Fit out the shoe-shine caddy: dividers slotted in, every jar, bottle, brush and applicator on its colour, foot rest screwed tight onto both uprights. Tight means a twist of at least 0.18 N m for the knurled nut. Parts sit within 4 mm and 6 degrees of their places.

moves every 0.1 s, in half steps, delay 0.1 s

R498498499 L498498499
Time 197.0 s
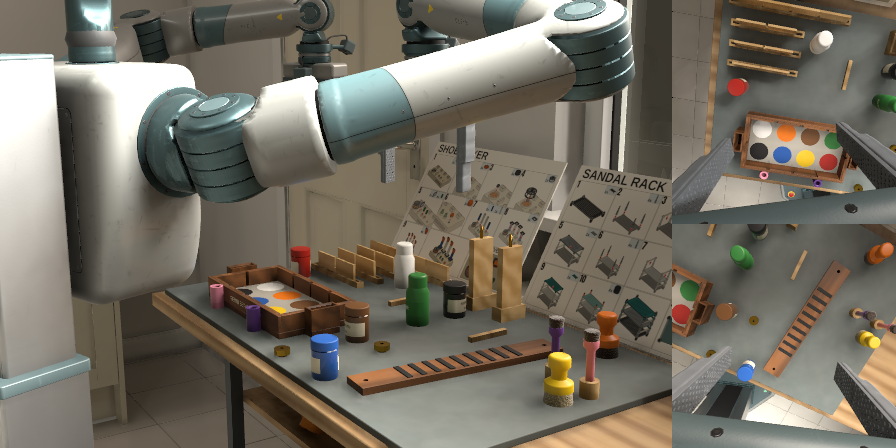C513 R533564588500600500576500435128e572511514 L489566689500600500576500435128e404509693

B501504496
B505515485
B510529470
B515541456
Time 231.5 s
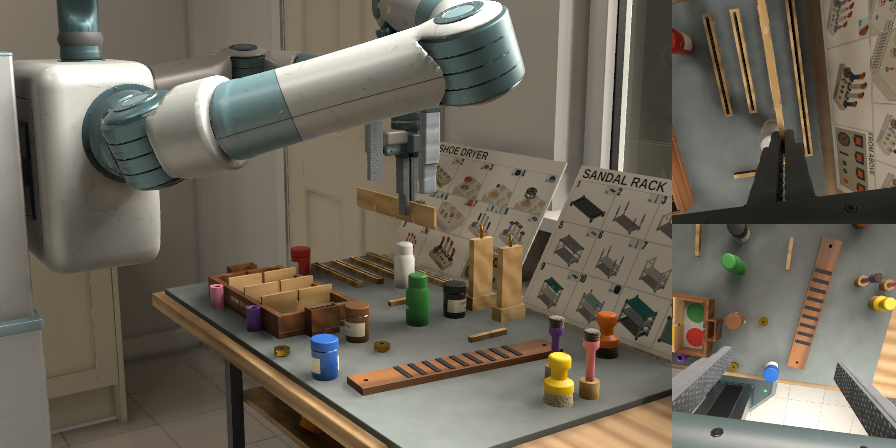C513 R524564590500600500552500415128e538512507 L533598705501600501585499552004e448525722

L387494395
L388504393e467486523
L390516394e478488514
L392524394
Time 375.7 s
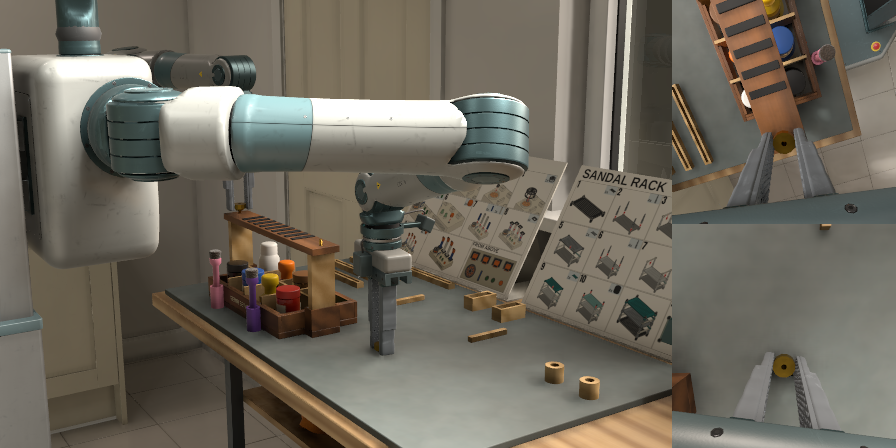C513 R518635603500600500537500407026e546539529 L449594696500600500407500463026e384527750

R493446502500492500500
R484412511500472500500
R473386523500448500500
R462378532500428500500e497422541
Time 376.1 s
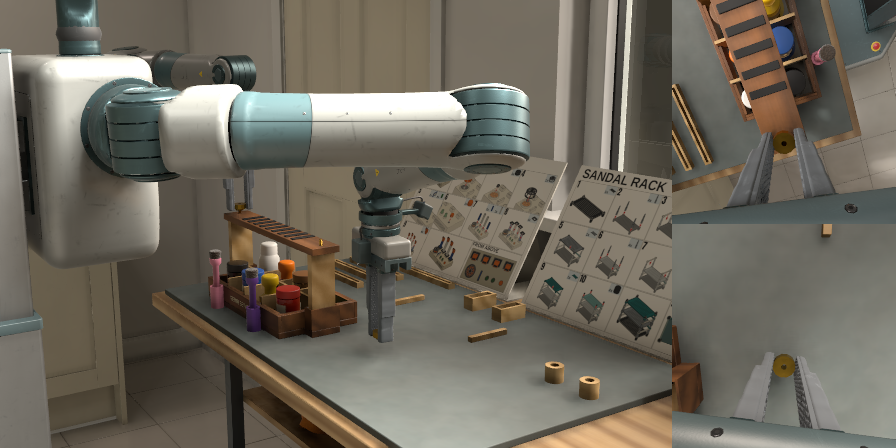C513 R517628604500600500542500409026e546534529 L449594696500600500407500463026e384527750

R456382536500418500500e494422549
R453392539500414500500e493428552
R453400539500414500500e491438552
R455406540500414500500e489442553
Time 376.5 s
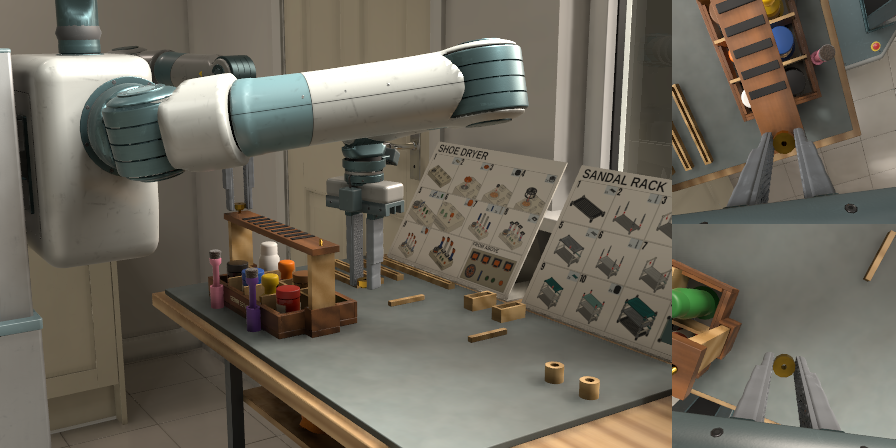C513 R510607610500600500578500438026e546520536 L449594696500600500407500463026e384526750

R456412538500414500500e487446552
R456416538499412502500
R456420538500412500500
R454428537500414500500
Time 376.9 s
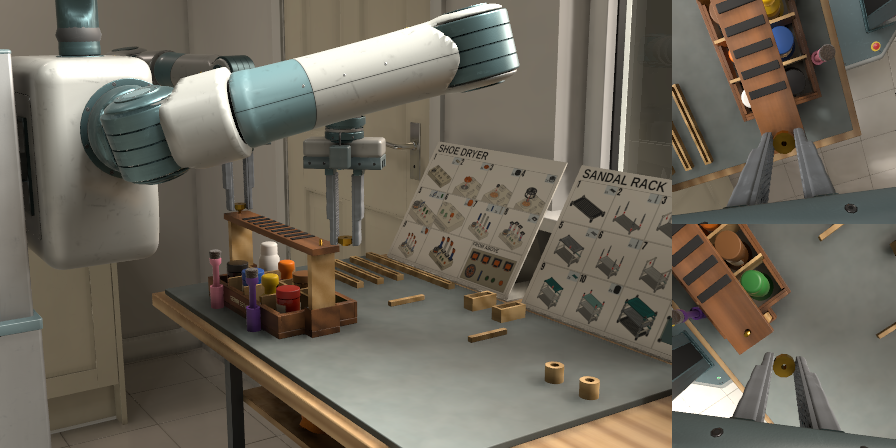C513 R502591617500600500599500486026e544510545 L449594696500600500407500463026e384527750

R456438536500420500500e486470554
R462456532500446500500e488478549
R471476524500472500500e492486537
hold
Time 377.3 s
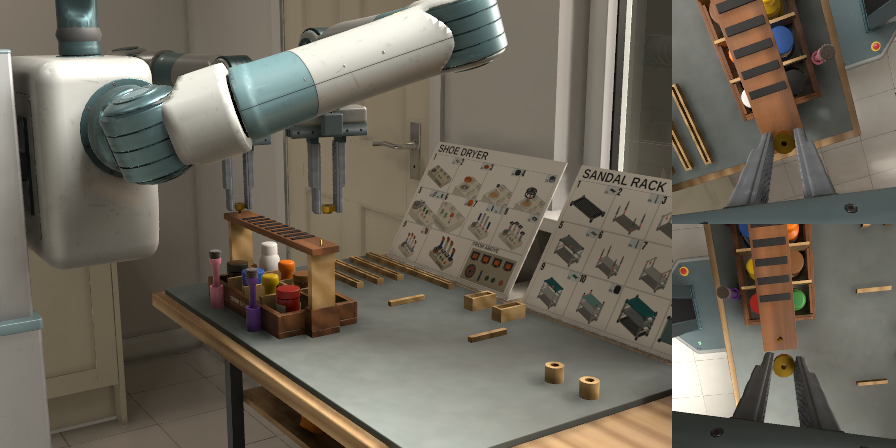C513 R495580624500600500594500533026e541504554 L449594696500600500407500463026e384527750

R492498504
hold
hold
R499522497
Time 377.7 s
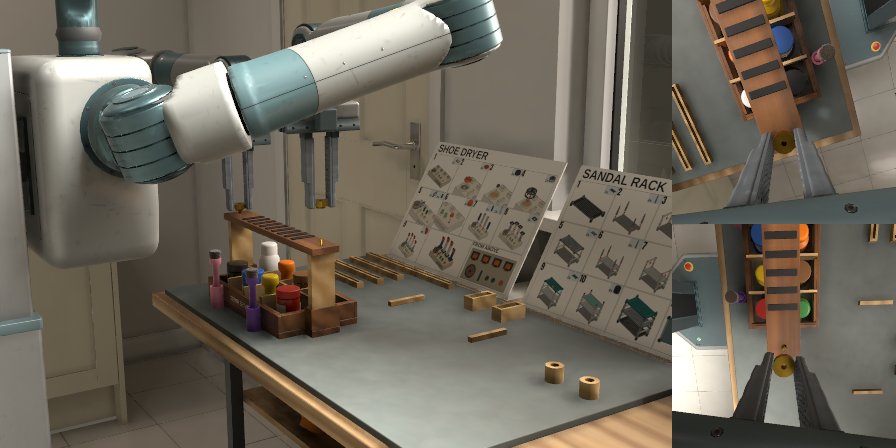C513 R493579626500600500593500537026e541504557 L449594696501600500407500463026e384527750

R497544497
R497560497
R499558497
R499546497
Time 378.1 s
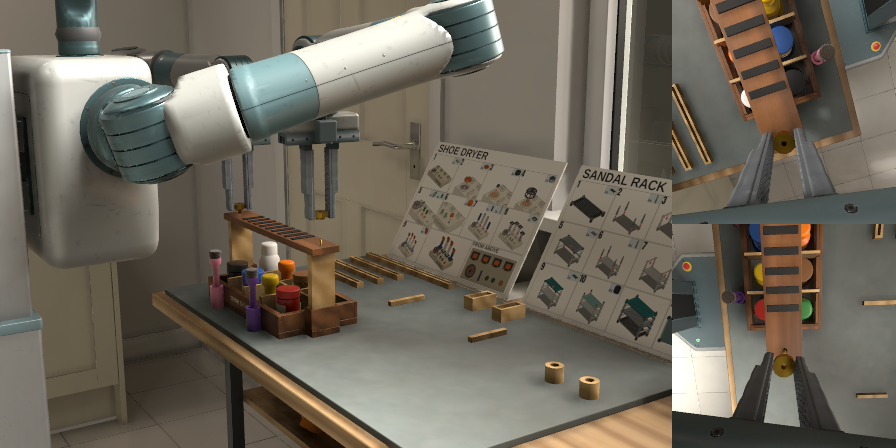C513 R492585626500600500593500537026e542508558 L449594696501600500407501463026e384527750

R499532497
R499520497e501510504
R499516497
R499510497
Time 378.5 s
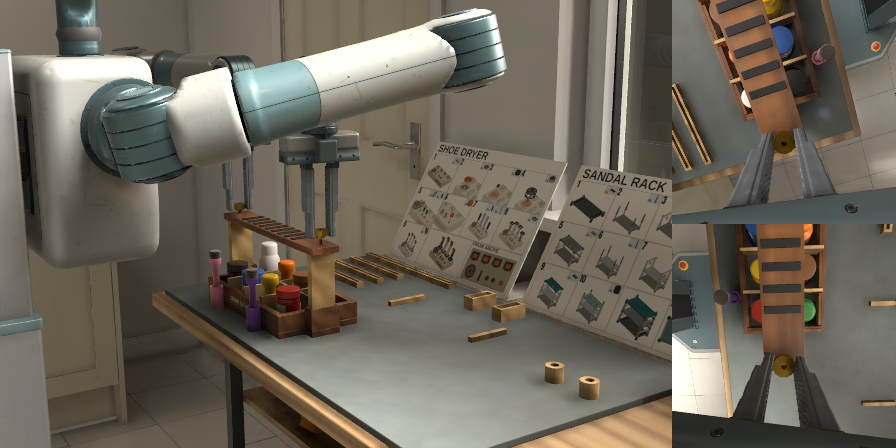C513 R492592626500600500593500537026e543512559 L449594696501600500407501463026e384527750

hold
hold
hold
R499502497 L499502497
R499506497500508500500 L499506497500508500500
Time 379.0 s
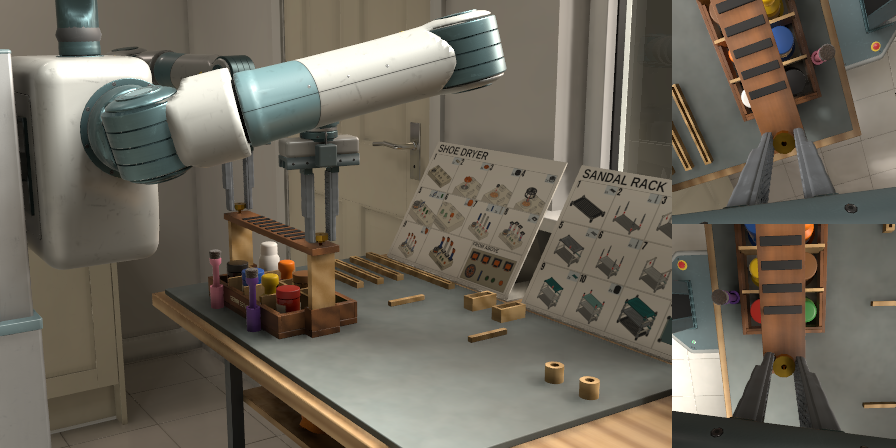C513 R492594626500600500593500537026e543513560 L449594696501600500407501463026e384527750

R499506497500546500500 L499506497500546500500e502504501
R499502497500590500500 L499502497500590500500
R499502497502622501500e497486497 L499502497500622500500
R501502496500632500500 L499502497500634500500
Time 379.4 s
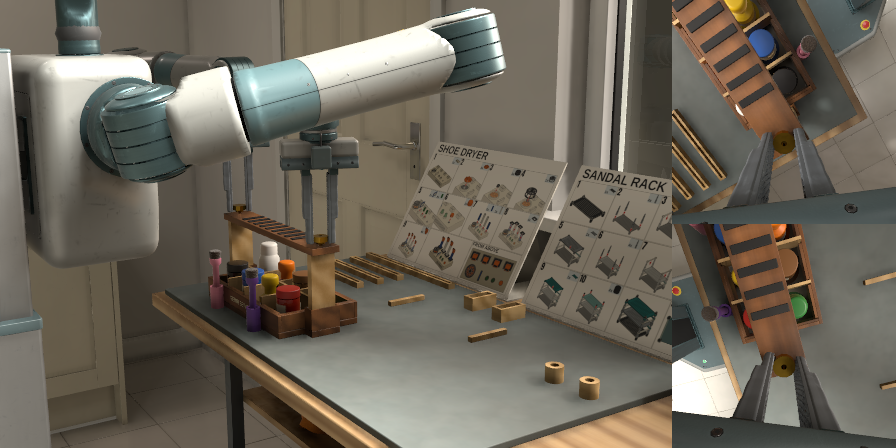C513 R492595626500600500600500504026e543512560 L449595696500600500400500495026e384527750

R501502496500634500500 L498502499500636500500e503506499
R501502498500636500500e496482499 L498502499500636500500
R499502497500636500500 L498500499500636500500
R499502497500638500500e493478502 L498500499500638500500
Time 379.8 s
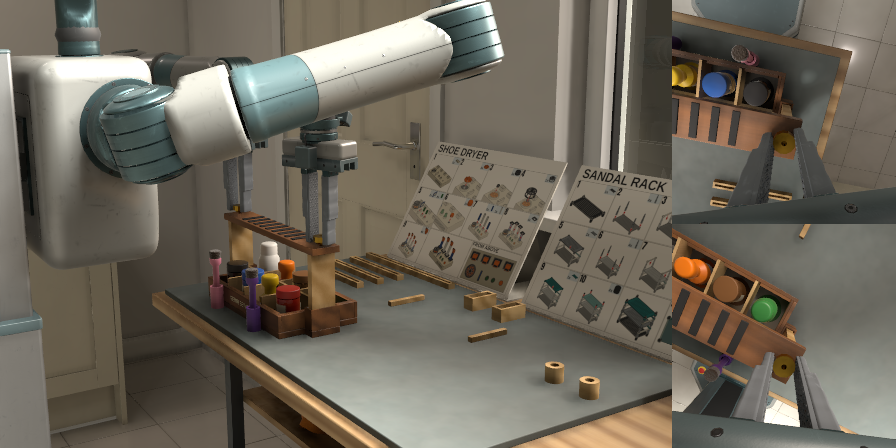C513 R492595626500600500572500430026e542509560 L449595696500600499428501569026e384528750

R499502497500636500500 L498500499502638501500
R501500498500636500500 L498500499502638501500e504508501
R501500498500636500500 L499500497502636501500
R501502498500638500500e493476502 L501500498502636501500e504504499
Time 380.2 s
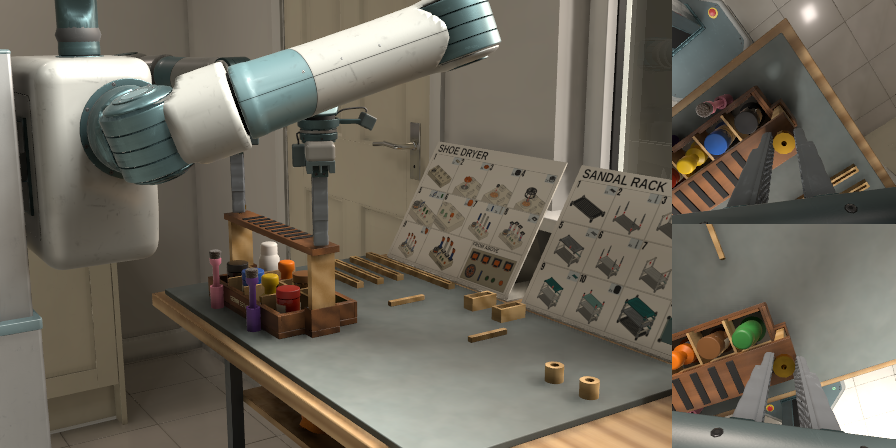C513 R492595626500600500497500400026e540505560 L449595696500600499503501600026e384530750

R499502497500638500500 L500500500500636500500
R499500497500636500500 L500500500500636500500
R501500498500636500500e491476503 L500500500500636500500e504506499
R501500496500636500500 L501500498502636501500
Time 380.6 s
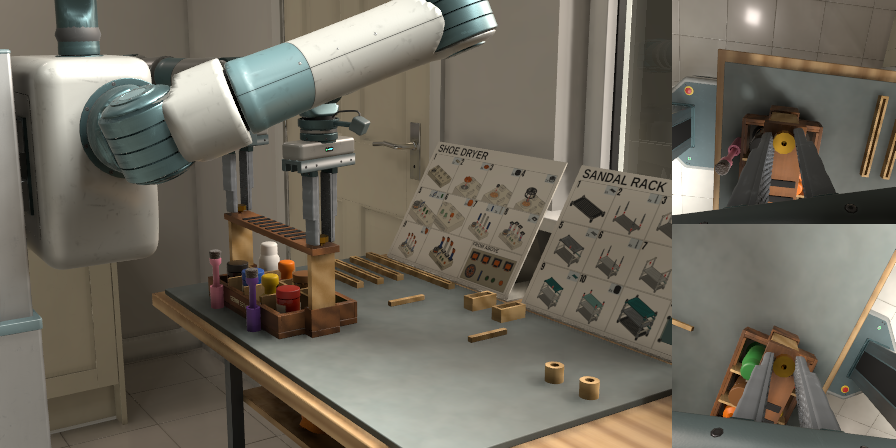C513 R492595626500600500424500435026e539501561 L449595696500600499575500566026e384531750

R501500496500636500500e489474503 L499500497502638501500
R499502497501636498500 L499500497502638501500
R499500497501636498500e485470508 L499500497500636500500e504506499
R499500497500636500500 L500500500500636500500
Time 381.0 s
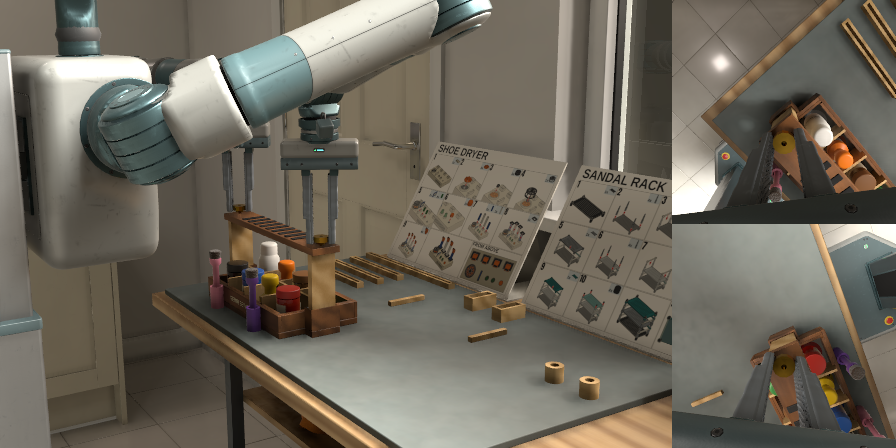C513 R492595626500600500401500512026e537496561 L449595696500600500599500488026e384532750

R501500498500636500500e483468507 L500500500500636500500
R501500498500638500500 L501500498502636501500
R501500498500638500500 L499500497502636501500e509504499
R499500496500636500500 L499500497502636501500
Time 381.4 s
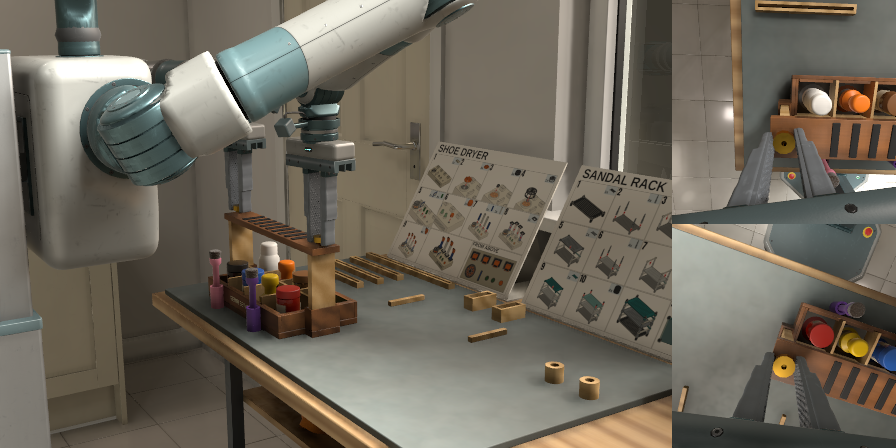C513 R492595626500600500442500581026e534490562 L450595696500600500559500419026e384533750

R499500496500636500500e477464513 L499500497502636501500
R499500497500636500500 L499500497502636501500
R499500497498634499500 L499500497502636501500e506504500
R499500497498604499500 L499500497502604501500
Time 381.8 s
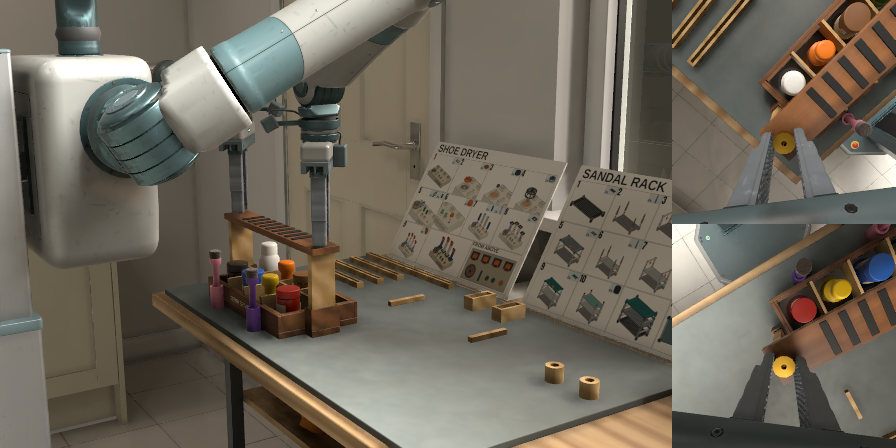C513 R492595626500600500521500598026e530484563 L450595696500600500480500402026e385534750

L499500497502558501500
R501500498500522500500
hold
hold
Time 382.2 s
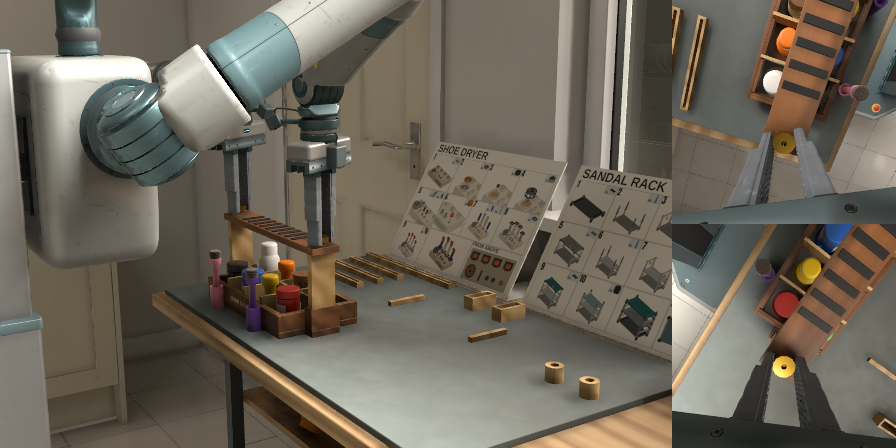C513 R492595626500600500554500584026e527480565 L449595696500600500447500415026e385534750

R499500497500452500510 L501500498500454500510
R499500497500406500500e521530494 L498500499500406500500
R499500497500370500500 L499500497500372500500
R501500496500364500500 L499498497502362501500e502492501
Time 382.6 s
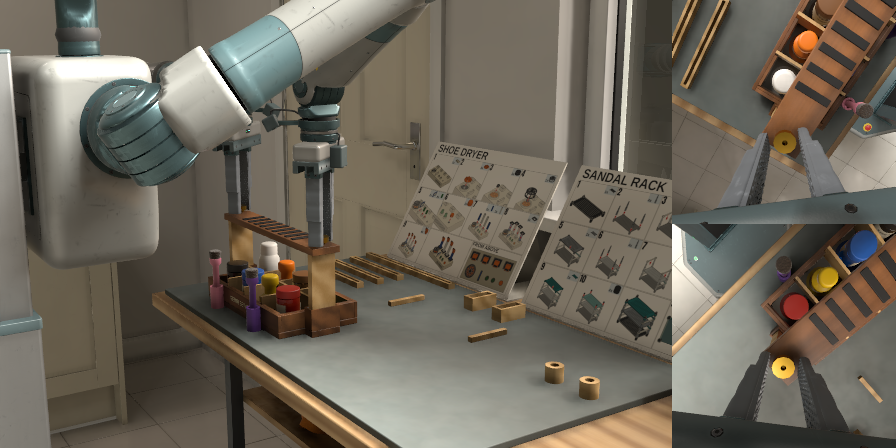C513 R492595626500600500523500597036e529482564 L449595696500600500478500403036e385534750

R499500496500362500500 L499498496502362501500
R499498497502362501500e520536492 L499498496500360500500
R499498497502360501500 L499498497500360500500e501490498
R499498497502360501500 L499496497500360500500
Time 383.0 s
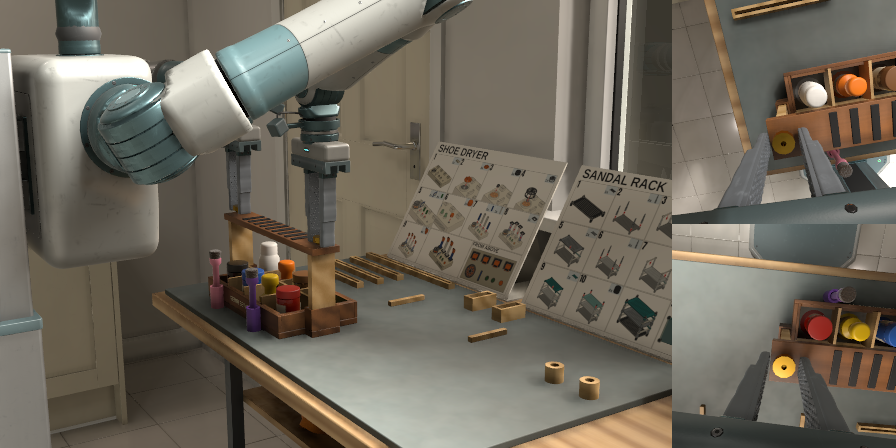C513 R492595626500600500443500582036e533489563 L449595696499600500558500418036e385533750

R499498497500360500500e519536494 L499496497500362500500
R499498497500362500500 L499496496501362498500
R501500498500362500500e518532497 L499498497500362500500
R499500497502362501500 L499500497500360500500
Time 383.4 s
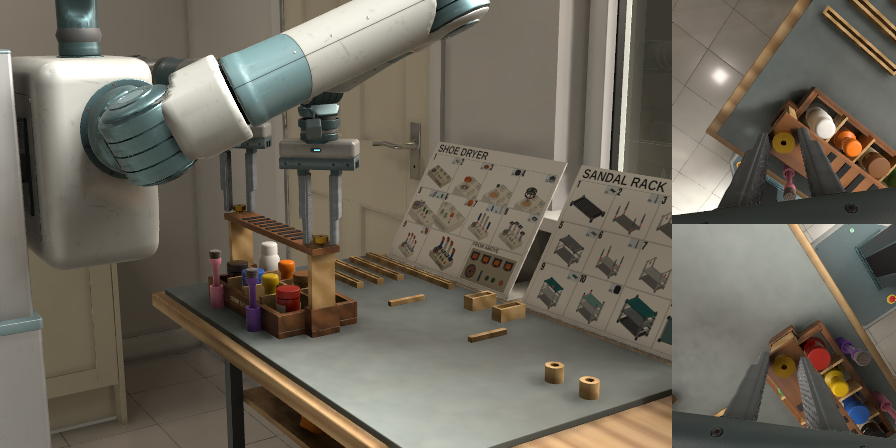C513 R492595626500600500401500512036e536494561 L449595696500600500599500489036e385531750

R499500497502362501500e515532492 L501498498500360500500
R499498497500360500500 L499498497500360500500
R499498497500360500500e509526499 L499498497500362500500e500494500
R499498497500360500500 L499498497500362500500
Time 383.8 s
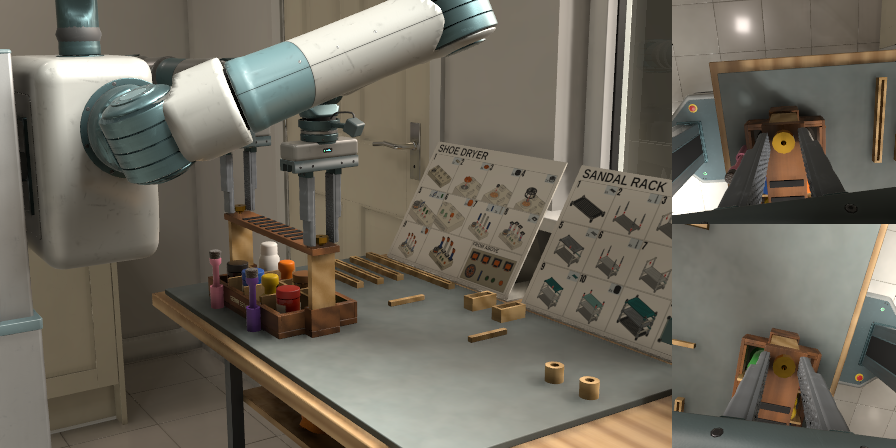C513 R492595626500600500425500433036e539500560 L449595696500600499574501567036e385531750

R501500498500362500500e509526497 L499498497500362500500
R501500498500362500500 L499496497500360500500
R499500497500362500500e509526497 L499498497500360500500e504492501
R499498497500360500500 L499498497500360500500
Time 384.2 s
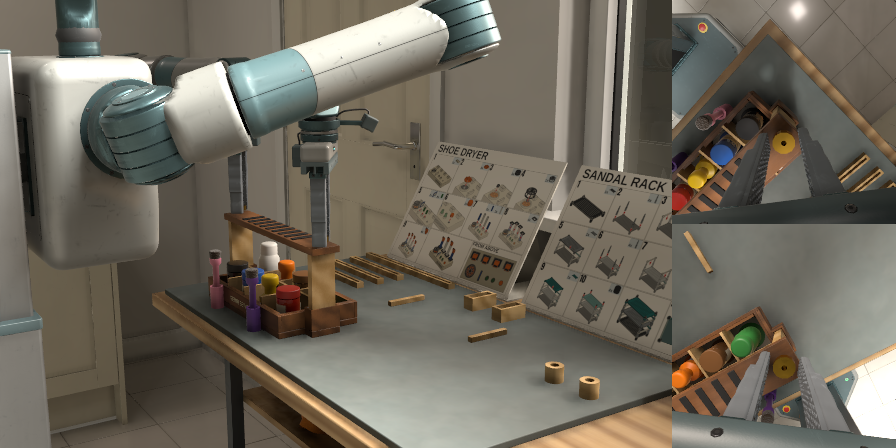C513 R493595626500600500500500400036e540504560 L449595696500600499499501600036e384530750

R499498497500360500500e509524497 L501498496500362500500
R499498497500362500500 L501498496500362500500
R499498497500362500500e507522498 L501498498502362501500e504490499
R499500497500362500500 L499498497502360501500
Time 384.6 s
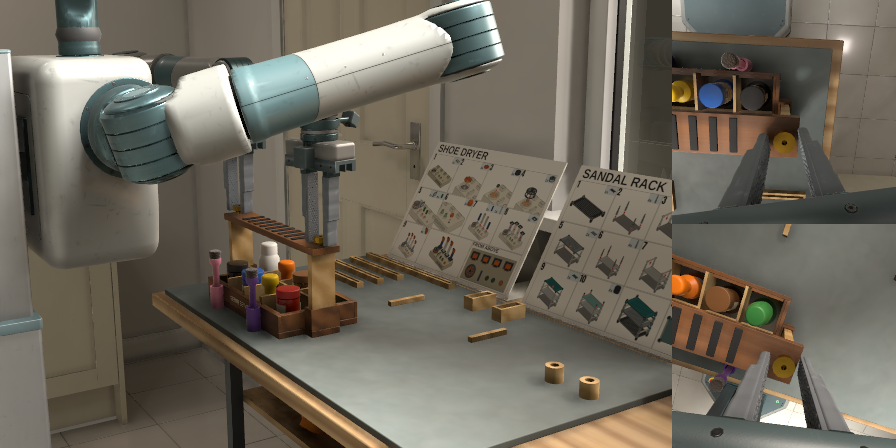C513 R492595626500600500575500434036e542509560 L450595696500600499424501566036e384529750

R499498497500360500500e507522498 L499498497502360501500
R499500497500368500500 L499498497500368500500
R499498497500408500500 L499498497500408500500
R499500497500454500500
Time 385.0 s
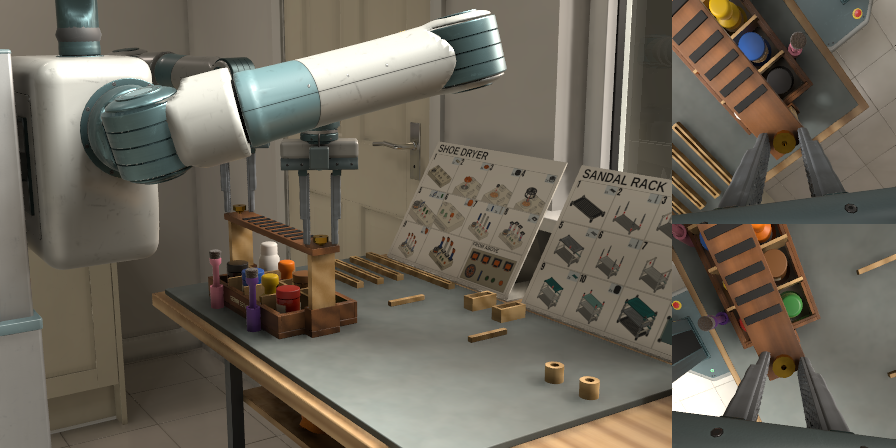C513 R492595626500600500600500510036e543513560 L449595696500600500401500490036e384527750

R499498497 L499498497500486500500
hold
hold
hold
hold
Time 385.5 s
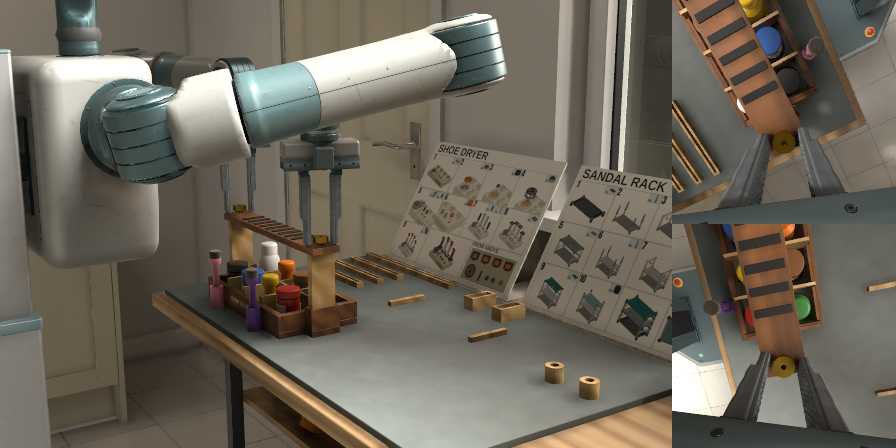C513 R492595626500600500598500521036e543514560 L449595696500600500403500478036e384527750

L499498496
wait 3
R499500497500498500480 L501498496500500500480
hold
hold
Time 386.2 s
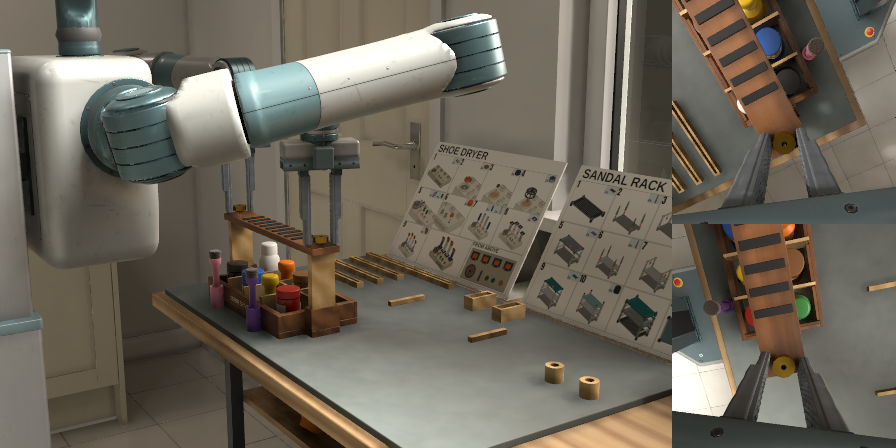C513 R492595626500600500598500522026e543514560 L450595696500600500403500478026e384527750

L499498497
R499498497502508501500e499494497 L499498497500508500500
R499498497500548500500e499488497 L499498497500548500500
R499498497500592500500 L499498497500592500500
R499498497500626500500e496484499 L499498497500624500500e500502500
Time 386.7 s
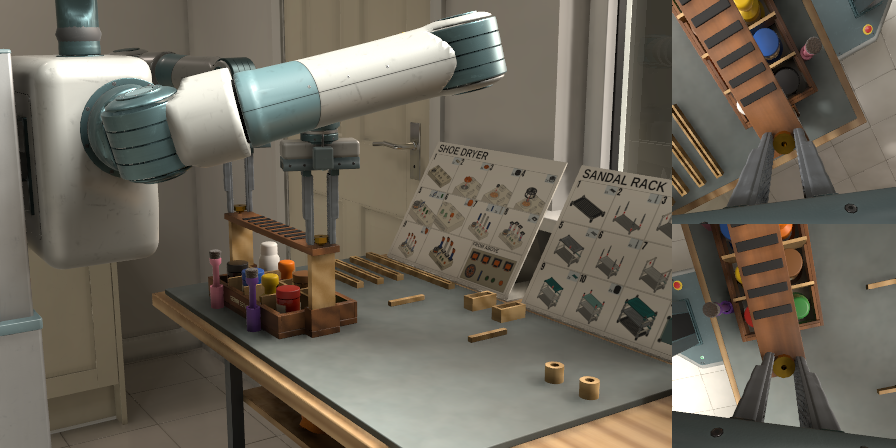C513 R492595626500600500599500514026e543513560 L450595696500600500401500486026e384527750

R501498498500636500500 L499498497500636500500
R499498497500638500500e494476500 L499498497500640500500
R499498497500640500500 L499498497500640500500
R499498497501640498500 L499498497500640500500
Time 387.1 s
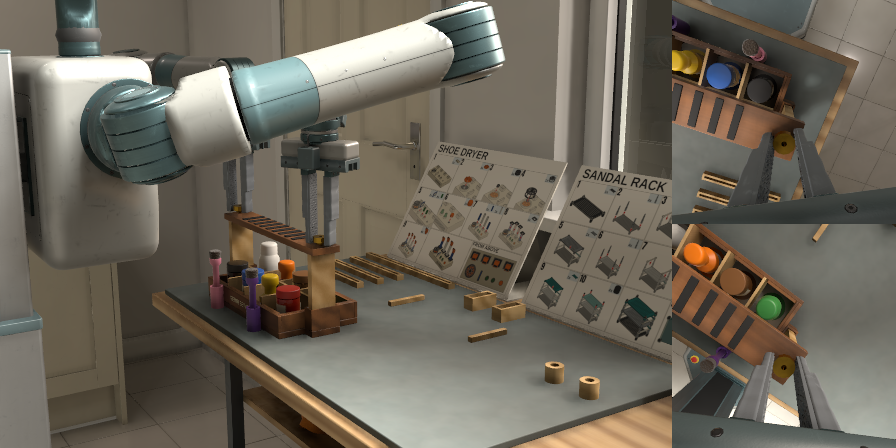C513 R492595626500600500580500440026e542510560 L449595696500600500420500560026e384528750

R499498497500640500500e493480502 L499498497500640500500e501506503
R501498496500640500500 L499498497500640500500
R501498496500640500500e491476501 L499498497500640500500
R499498496500640500500 L499498497500640500500
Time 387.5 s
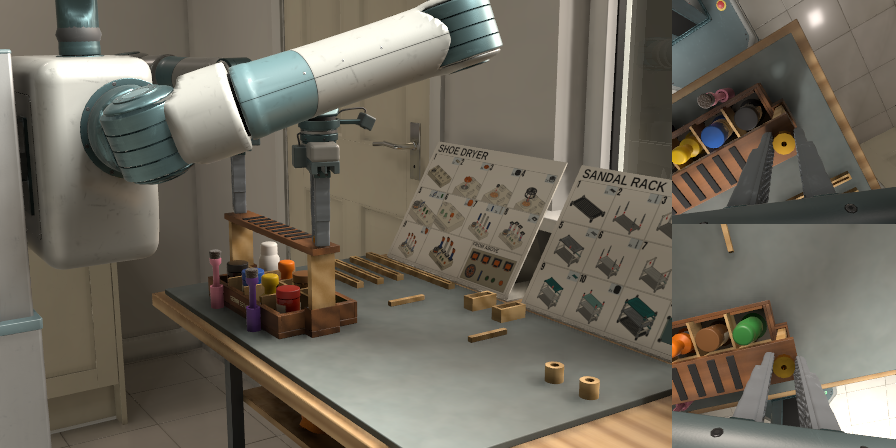C513 R492595626500600500508500400026e541505560 L449595696500600500492500600026e385529750

R499498497500640500500e490474505 L501498498500640500500e502504501
R499498497500640500500 L501498498500640500500
R499498497500638500500e487472508 L501496498500638500500
R499498497500638500500 L501496498500640500500
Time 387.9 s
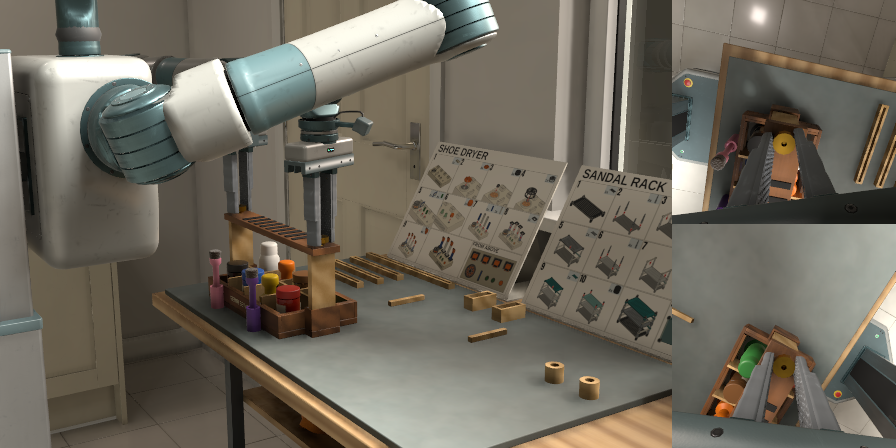C513 R492595626500600500430500429026e539501560 L449595696500600500570500572026e385530750

R499498497500640500500 L501496498500640500500e502504501
R499498497500640500500e487472506 L499498497500640500500
R499498496500640500500 L499498496500640500500
R499498496500640500500 L499498496500640500500
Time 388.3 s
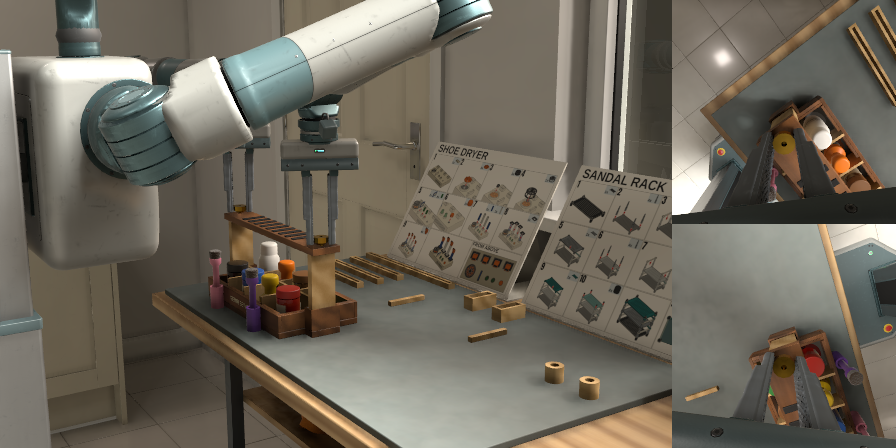C513 R492595626500600500400500505026e537496561 L450595696499600500600501495026e385531750

R499498497500640500500e485470508 L501498496500640500500
R499498497500640500500 L501496496500640500500
R499498497500640500500e477464511 L501496496500640500500
R499498497500640500500 L499496496500640500500e504504499
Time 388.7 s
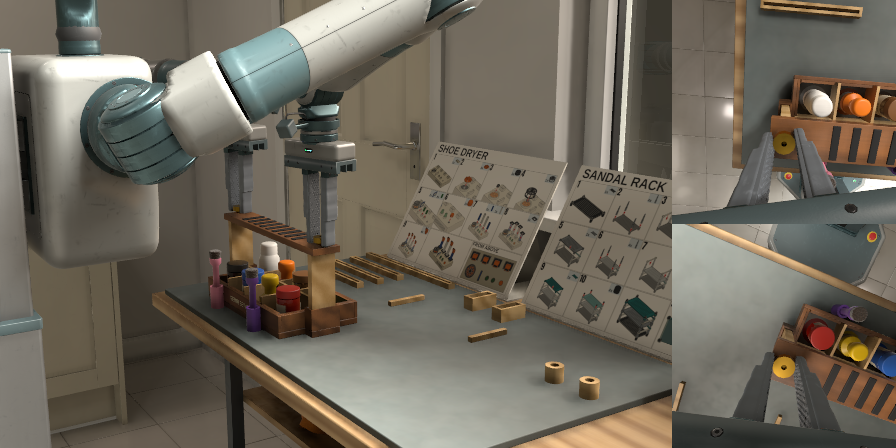C513 R492595626500600500438500578026e534490562 L450595696499600500562501422026e386533750

R501498498500638500500 L499496496500640500500
R501498498500638500500 L499496496500640500500
R501498496500632500500e477466511 L499498496500632500500e500506500
R499498496500594500500 L499498497500592500500
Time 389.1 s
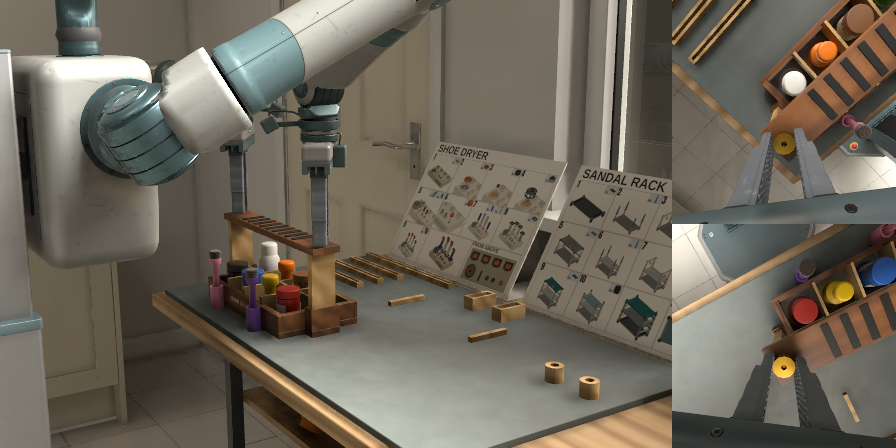C513 R492595626500600500517500599026e530484564 L450595696500600500482500402026e386534750

L499498497
L499498497500514500500
hold
hold
